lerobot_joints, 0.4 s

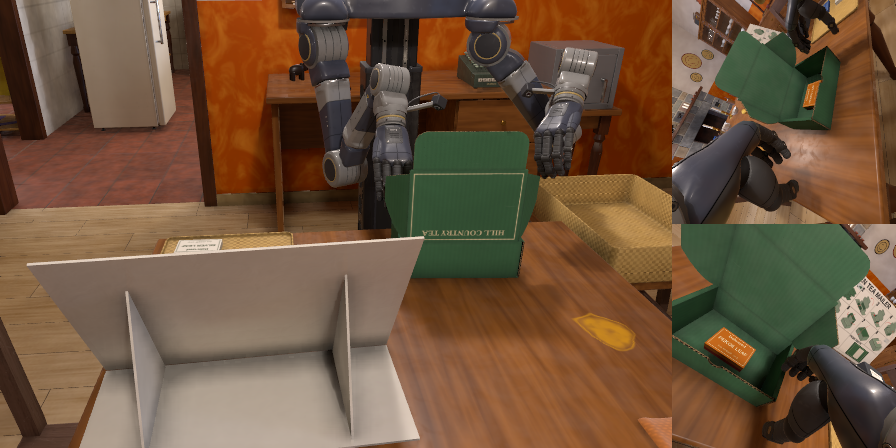R joints -23 25 -1 115 -17 -105 20, 462 -91 874, 1 1 -100, 99 -10 1, 74, tips 14 2 124, 21 91 125, 4 91 125, -12 92 122, -27 91 109. L joints 66 43 -56 117 60 -89 -32, 456 235 911, 26 10 -96, -63 77 -9, 30, tips 15 -24 124, 21 -69 125, 4 -70 125, -13 -70 121, -27 -72 109. Torso joints 499. Base. Camera 1495 -330 1304, -90 10 -43, 11 99 0
{"right_j1.pos": -22.8, "right_j2.pos": 25.1, "right_j3.pos": -0.7, "right_j4.pos": 114.6, "right_j5.pos": -17.4, "right_j6.pos": -105.2, "right_j7.pos": 19.7, "right_grip.pos": 77, "right_thumb_x.pos": 14.4, "right_thumb_y.pos": 2.5, "right_thumb_z.pos": 124.4, "right_index_x.pos": 21.3, "right_index_y.pos": 91.2, "right_index_z.pos": 125.4, "right_middle_x.pos": 4.1, "right_middle_y.pos": 90.9, "right_middle_z.pos": 125.1, "right_ring_x.pos": -12.1, "right_ring_y.pos": 91.5, "right_ring_z.pos": 122.1, "right_little_x.pos": -27.2, "right_little_y.pos": 90.8, "right_little_z.pos": 108.6, "left_j1.pos": 65.8, "left_j2.pos": 43.5, "left_j3.pos": -55.7, "left_j4.pos": 116.9, "left_j5.pos": 59.7, "left_j6.pos": -88.9, "left_j7.pos": -31.9, "left_grip.pos": 32, "left_thumb_x.pos": 14.6, "left_thumb_y.pos": -24.1, "left_thumb_z.pos": 124.0, "left_index_x.pos": 21.1, "left_index_y.pos": -69.5, "left_index_z.pos": 125.4, "left_middle_x.pos": 4.1, "left_middle_y.pos": -69.6, "left_middle_z.pos": 125.3, "left_ring_x.pos": -13.0, "left_ring_y.pos": -69.8, "left_ring_z.pos": 121.3, "left_little_x.pos": -27.4, "left_little_y.pos": -71.8, "left_little_z.pos": 108.9, "t1.pos": 498.7, "forward.pos": 0.0, "left.pos": 0.0, "turn_left.pos": 0.0}

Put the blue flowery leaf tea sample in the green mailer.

{"right_j1.pos": -9.5, "right_j2.pos": 21.5, "right_j3.pos": 7.6, "right_j4.pos": 119.3, "right_j5.pos": -7.3, "right_j6.pos": -103.5, "right_j7.pos": 3.4, "right_grip.pos": 77, "right_thumb_x.pos": 14.5, "right_thumb_y.pos": 2.2, "right_thumb_z.pos": 124.4, "right_index_x.pos": 21.3, "right_index_y.pos": 91.8, "right_index_z.pos": 125.3, "right_middle_x.pos": 4.1, "right_middle_y.pos": 91.1, "right_middle_z.pos": 125.1, "right_ring_x.pos": -12.1, "right_ring_y.pos": 91.7, "right_ring_z.pos": 122.1, "right_little_x.pos": -27.5, "right_little_y.pos": 92.2, "right_little_z.pos": 108.0, "left_j1.pos": 65.8, "left_j2.pos": 43.5, "left_j3.pos": -55.7, "left_j4.pos": 116.8, "left_j5.pos": 59.7, "left_j6.pos": -88.9, "left_j7.pos": -32.0, "left_grip.pos": 31, "left_thumb_x.pos": 14.7, "left_thumb_y.pos": -24.0, "left_thumb_z.pos": 124.0, "left_index_x.pos": 21.1, "left_index_y.pos": -69.5, "left_index_z.pos": 125.4, "left_middle_x.pos": 4.1, "left_middle_y.pos": -69.7, "left_middle_z.pos": 125.3, "left_ring_x.pos": -13.0, "left_ring_y.pos": -69.8, "left_ring_z.pos": 121.2, "left_little_x.pos": -27.4, "left_little_y.pos": -71.9, "left_little_z.pos": 108.9, "t1.pos": 498.8, "forward.pos": 0.2, "left.pos": 0.0, "turn_left.pos": 0.0}
